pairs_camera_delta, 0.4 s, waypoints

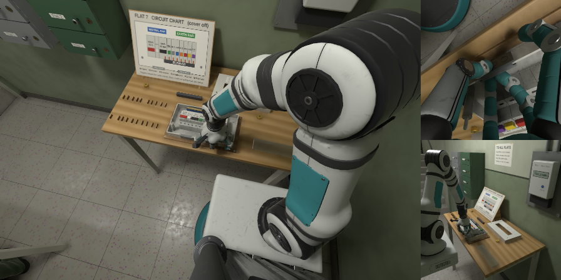R 15 7 794, -1 41 91, 16 -90 41, 10, tips 0 -10 147, 62 -20 146, 7 13 147, -9 12 146, -62 -20 146. Base. Camera 760, 0 -44 -90

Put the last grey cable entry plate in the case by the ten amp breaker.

position x=+0 y=+3 z=+5 grip=-10 thumb thumb_x=+0 thumb_y=+8 thumb_z=-4 index index_x=+0 index_y=+0 index_z=+0 middle middle_x=-3 middle_y=-6 middle_z=-3 ring ring_x=+3 ring_y=-6 ring_z=-3 little little_x=+0 little_y=+0 little_z=+0
